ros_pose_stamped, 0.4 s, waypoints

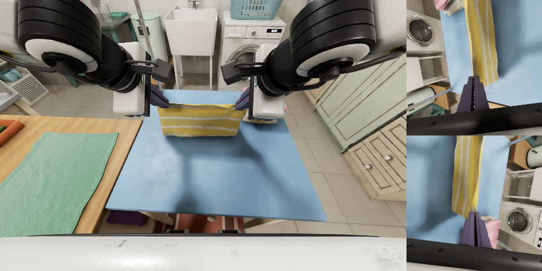R 460 -109 968, 57 7 -82, 82 -6 57, 3. L 470 118 968, 57 -13 -81, -82 0 -57, 3. Base. Head 0 52. Camera 145 0 1228, 61 0 -79, 0 -100 0
right_pose: {position: {x: 0.4602, y: -0.1088, z: 0.9682}, orientation: {x: 0.688, y: 0.660, z: 0.244, w: 0.180}}
right_gripper: {position: 0.0025}
left_pose: {position: {x: 0.4698, y: 0.1183, z: 0.9682}, orientation: {x: -0.659, y: 0.688, z: -0.255, w: 0.168}}
left_gripper: {position: 0.0030}
base: {forward: 0.0000, left: 0.0000, turn_left: 0.000}
head: {pan: 0.001, tilt: 0.909}

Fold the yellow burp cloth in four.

right_pose: {position: {x: 0.4341, y: -0.1075, z: 0.9455}, orientation: {x: 0.693, y: 0.664, z: 0.228, w: 0.163}}
right_gripper: {position: 0.0000}
left_pose: {position: {x: 0.4447, y: 0.1189, z: 0.9447}, orientation: {x: -0.665, y: 0.692, z: -0.238, w: 0.152}}
left_gripper: {position: 0.0000}
